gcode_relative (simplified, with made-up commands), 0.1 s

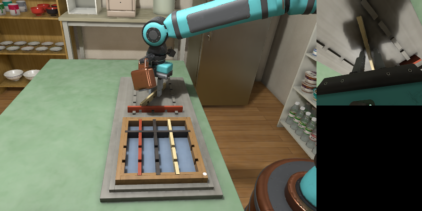R 765 23 836, 0 1 -100, -98 19 0, 24. Camera 544 765 1264, 23 -81 -53, -96 -29 4

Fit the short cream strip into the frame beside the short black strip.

G91 G1 X0.0 Y0.0 Z0.0 A0.0 B0.0 C0.0 S0.0
